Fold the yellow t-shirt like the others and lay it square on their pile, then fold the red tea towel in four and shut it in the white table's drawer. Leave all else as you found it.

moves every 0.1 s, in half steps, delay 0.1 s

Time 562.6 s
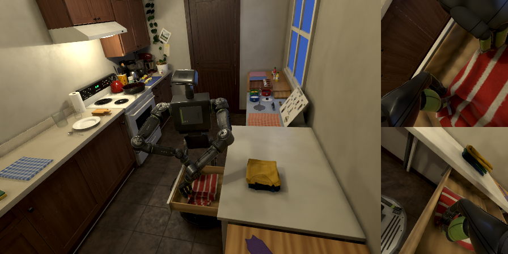C529 R489763538501600500596499473000t514542622i521557625m504557625r488551622l472553609e394685541 L475762489518595476585473455000t516462626i522447626m504449627r487453622l473451610e542675521

L499498502503500505500t500501498i500495499m500492499r500490500l500490500
L497498503503500505500t500501499i500498499m501496499l500492500
L499498502505498507500t500511499i500490499m500488499r500487500l500490500
L499498502505496507500t500508500i500494500m500494499r500493500l500494500
L499498502505496507500t500510500i500490500m500491500r500491500l501492500
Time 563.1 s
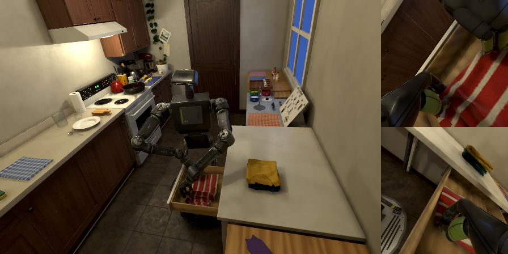C529 R489763538501600500596499473000t514542622i521557625m504557625r488551622l472553609e394685541 L474762489514597481587479456011t515466624i521440625m504439625r487440622l472440609e543677522

L496496502505498507500t500505500i500495500m500496500l500493500
L499496502506498505500t500507500i500493500m500494500r500492500l500492500
L499496502506496505500m500495500l500493500
L497494500508496506500t500505500i500496500m500495500r500495500l500494500
L497490500508496506500t500504500i500496500m500496500r500496500l500495500
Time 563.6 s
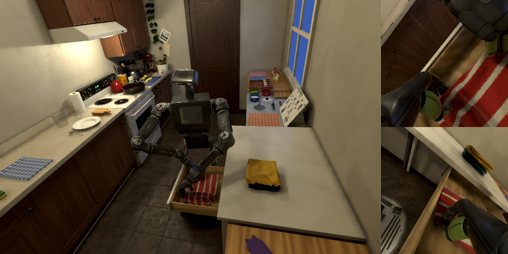C529 R489763538501600500596499473000t514542622i521557625m504557625r488551622l472553609e394685541 L473762489509599487589486457030t515476624i521431625m504430625r487430622l472428610e544680522

L497484500508494509500
L497480500509492508500t500503500i500497500m500497500r500497500l500497500e504498501
L500478500508492506500e507492498
L498476499506494505500t500502500i500498500m500498500r500498500e504492498
L501476498505494504500
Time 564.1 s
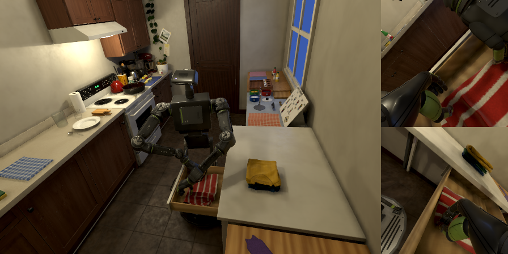C529 R489763538501600500596499473000t514542623i521557625m504557625r488551622l472553609e394685541 L472757489503600494592495462038t515480624i521426625m504426625r487426622l472423610e545680523

R502498501 L503472497503492503500t500502500i500498500m500499500r500498500l500499500
L505472497504492501500m500499500
L508470494504492501500t500502500m500498500l500498500
L511468493502494501500i500499500m500499500
L512466492502494501500t500502500i500499500m500499500r500499500l500498500
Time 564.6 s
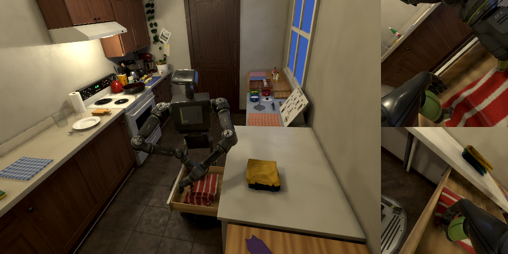C529 R489763538501600500596499473000t514542622i521557625m504557625r488551622l472553609e394685541 L473750487501600498595499469043t515482624i521424625m504424625r487424622l472422610e548677522

L513464490503492500500m500499500
L513464490503492500500i500498500r500498500l500498500
L518460489502492501500i500499500m500499500e515476495
L518462489502492501500m500499500e518474497
L511476493
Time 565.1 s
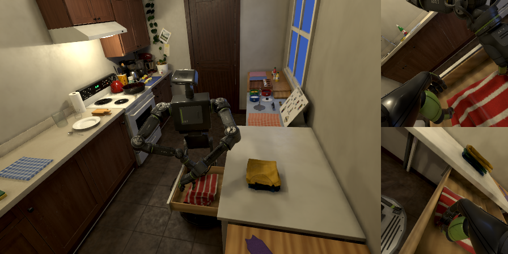C529 R489763538501600500596499473000t514542622i521557625m504557625r488551622l472553609e394685541 L476741484500600500597500475046t515484624i521423625m504423625r487422622l472420610e553671521

hold
L502496501
hold
L502498501498500499500t500499500r500502500l500503500
L508500497497500495500t501495500i500503500m500502500
L515502492493500489500t500496500i500504500m500505500r500504500
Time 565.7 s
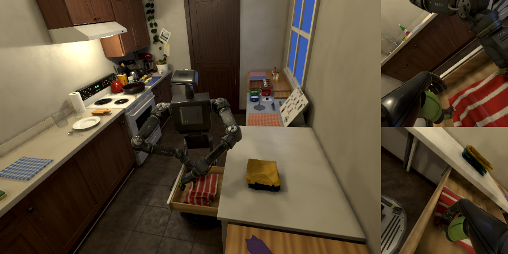C529 R489763538501600500596499473000t514542622i521557625m504557625r488551622l472553609e394685541 L477739483500600500597500477046t515483624i521423625m504422625r487422622l472420610e555669521

L519504490492500488500t501494500m500502500l500503500
L519506490492500488500t500497500i500504500m500504500r500505500
L519506490493500486500t500497500m500501500l500504500
L519504490493502486500t500491498i500506499m500504499r500505500l500505500
L519504490493502486500t499500500i500501500m500501500
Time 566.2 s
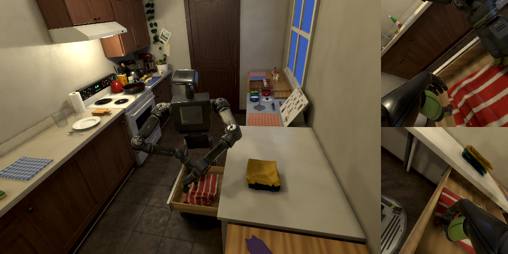C529 R489763538501600500596499473000t514542622i521557625m504557625r488551622l472553609e394685541 L482741480511599494597487477035t515478624i521428625m504427625r487428622l472425610e554666520

L519506490490500487500t500494499i500504499m500503499r500504500l500505500
L518506491492500488500t500500501i500503500m500504500
L519504490493502486500r500504500l500504500
L519506490493502486500t500499501i500502501m500504501
L519504490492502488500t500497501i500503501m500504501r500505500l501504500
